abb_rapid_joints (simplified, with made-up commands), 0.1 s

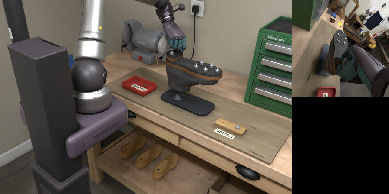R joints -37 42 -41 78 -8 80 110, 560 3 238, 0 1 -100, -27 -96 -1, 3, tips 17 33 106, 18 59 108, 6 43 69, -10 41 61, -22 40 55. Torso joints 774. Base. Camera -453 -669 727, 66 55 -51, 65 -76 1
MoveAbsJ [-37.3,42.5,-40.7,77.9,-8.4,79.9,110.1], v10, fine, tool0;
g_MoveTo 3.1;
Set_thumb [17.4,33.0,106.1];
Set_index [18.2,58.9,108.0];
Set_middle [6.3,43.2,68.6];
Set_ring [-9.7,41.1,61.2];
Set_little [-21.6,40.3,55.4];
Set_torso [774.2];
Set_base [0.0,0.0,0.0];

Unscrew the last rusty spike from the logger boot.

MoveAbsJ [-40.4,30.8,-38.0,94.5,-21.6,53.2,88.3], v800, fine, tool0;
g_MoveTo 0.0;
Set_thumb [18.4,39.0,103.1];
Set_index [19.3,51.9,105.0];
Set_middle [6.3,43.3,67.3];
Set_ring [-9.8,41.9,58.7];
Set_little [-21.6,41.3,53.4];
